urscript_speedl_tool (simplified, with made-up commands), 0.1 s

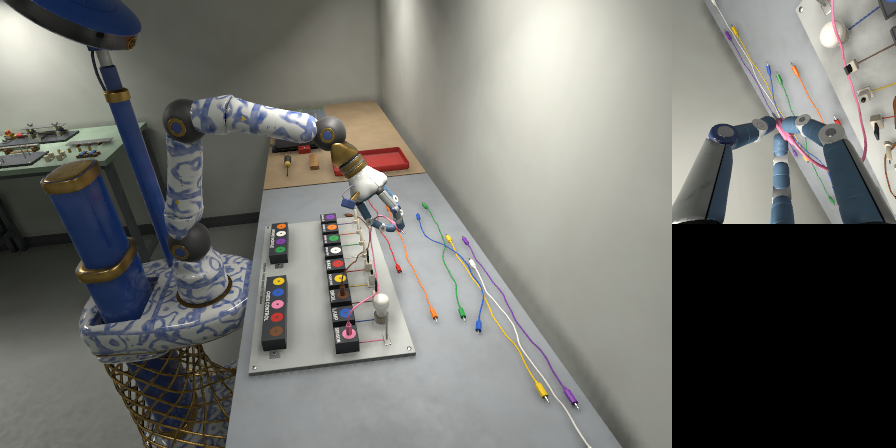R 101 483 783, 54 81 -23, -37 47 80, 12, tips 0 -19 147, 11 0 144, -11 2 145. Base. Camera 702, -4 52 85, 100 7 0

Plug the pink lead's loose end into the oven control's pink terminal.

speedl(in_tool([0.124, -0.044, -0.253, -0.43, 0.04, 0.92]), a=5)
rq_move(255)
set_thumb([0.000, 0.000, 0.000])
set_index([0.000, 0.000, 0.000])
set_middle([0.000, 0.000, 0.000])
set_base([0.000, 0.000, 0.00])
